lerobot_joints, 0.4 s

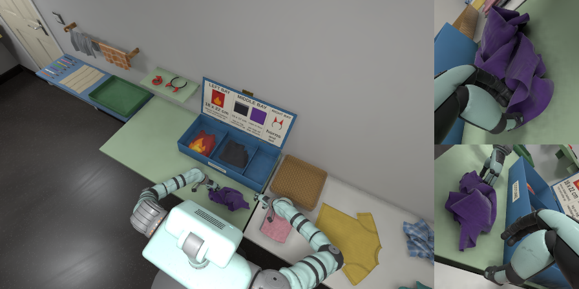R joints 55 46 -82 92 89 -29 -12, 437 -78 123, 3 8 -100, 35 93 9, 43, tips 12 11 104, 18 68 106, 3 67 106. L joints 16 35 -33 79 86 -59 -40, 408 209 17, 0 0 -100, -42 91 0, 19, tips 13 -25 104, 18 -55 105, 4 -57 105. Torso joints 402. Base. Camera -79 -102 1385, 48 28 -83, 51 -86 1
{"right_j1.pos": 55.0, "right_j2.pos": 46.1, "right_j3.pos": -81.8, "right_j4.pos": 91.7, "right_j5.pos": 88.7, "right_j6.pos": -29.4, "right_j7.pos": -12.1, "right_grip.pos": 54, "right_thumb_x.pos": 12.3, "right_thumb_y.pos": 11.4, "right_thumb_z.pos": 104.5, "right_index_x.pos": 17.9, "right_index_y.pos": 67.7, "right_index_z.pos": 105.6, "right_middle_x.pos": 3.5, "right_middle_y.pos": 67.2, "right_middle_z.pos": 105.6, "left_j1.pos": 16.2, "left_j2.pos": 35.1, "left_j3.pos": -32.7, "left_j4.pos": 78.7, "left_j5.pos": 85.6, "left_j6.pos": -59.3, "left_j7.pos": -40.1, "left_grip.pos": 23, "left_thumb_x.pos": 13.0, "left_thumb_y.pos": -24.6, "left_thumb_z.pos": 104.1, "left_index_x.pos": 17.6, "left_index_y.pos": -54.8, "left_index_z.pos": 104.9, "left_middle_x.pos": 3.5, "left_middle_y.pos": -56.6, "left_middle_z.pos": 104.8, "t1.pos": 402.0, "forward.pos": 0.0, "left.pos": 0.0, "turn_left.pos": 0.0}

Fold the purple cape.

{"right_j1.pos": 55.0, "right_j2.pos": 46.1, "right_j3.pos": -81.7, "right_j4.pos": 91.7, "right_j5.pos": 88.7, "right_j6.pos": -29.4, "right_j7.pos": -12.1, "right_grip.pos": 54, "right_thumb_x.pos": 13.0, "right_thumb_y.pos": 11.7, "right_thumb_z.pos": 105.3, "right_index_x.pos": 17.9, "right_index_y.pos": 67.5, "right_index_z.pos": 105.6, "right_middle_x.pos": 3.5, "right_middle_y.pos": 66.9, "right_middle_z.pos": 105.6, "left_j1.pos": 16.1, "left_j2.pos": 35.1, "left_j3.pos": -32.7, "left_j4.pos": 78.7, "left_j5.pos": 85.6, "left_j6.pos": -59.2, "left_j7.pos": -40.2, "left_grip.pos": 12, "left_thumb_x.pos": 13.5, "left_thumb_y.pos": -33.9, "left_thumb_z.pos": 101.5, "left_index_x.pos": 17.6, "left_index_y.pos": -48.1, "left_index_z.pos": 103.4, "left_middle_x.pos": 3.5, "left_middle_y.pos": -52.8, "left_middle_z.pos": 104.3, "t1.pos": 402.0, "forward.pos": 0.0, "left.pos": -0.1, "turn_left.pos": 0.0}
